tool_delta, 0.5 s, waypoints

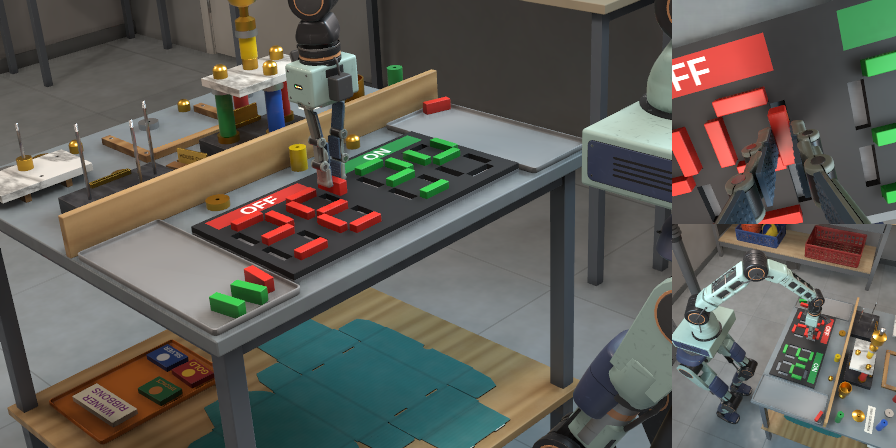R -65 683 1614, 0 100 0, 74 0 67, 15. Base. Camera 750, -4 43 90, 100 8 0

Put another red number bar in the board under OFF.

R501500508500500499494 B500500500
